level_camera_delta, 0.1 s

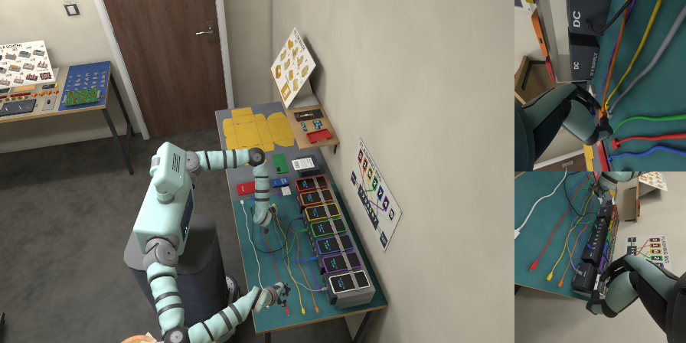R 70 1411 596, 55 82 -17, 30 0 95, 11, tips 15 23 91, 14 56 92, 6 37 63. L 7 1601 1151, -32 78 54, -85 2 -53, 5, tips 15 -27 91, 15 -51 92, 6 -38 53. Base. Camera 1635, -3 75 67, 100 3 0

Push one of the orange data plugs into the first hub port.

R500500500500500500499t500500500i500499500m500500500 L503489491500518501495t502482490i504517490m500500500
